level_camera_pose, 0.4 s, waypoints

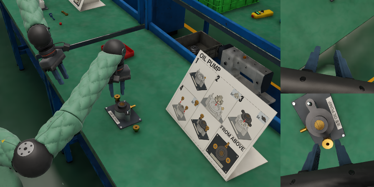R -108 874 1079, 0 100 -1, -95 -1 -32, 34. L -337 830 1121, 32 94 -10, -31 0 -95, 32. Camera 966, -1 63 78, 100 1 0
R473719520500600499405499468034 L416707530532594490469500405032

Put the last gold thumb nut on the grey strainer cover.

R476716514500600500455500411038
